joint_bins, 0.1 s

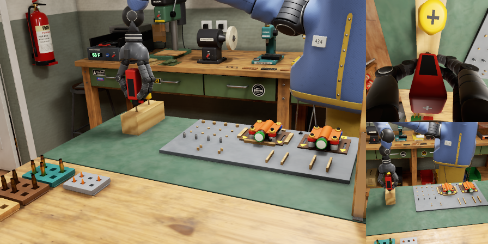R joints 129 50 -129 104 -70 18 27, 782 -390 141, 13 5 -99, -40 92 0, 37, tips 0 -29 176, 15 30 178, -15 30 178. Torso joints 635. Camera 1516 794 515, -59 -74 -34, -77 64 -6

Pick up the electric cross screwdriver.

130 128 129 127 126 130 127 36 128 128 128 128 128 128 128 128 128 128
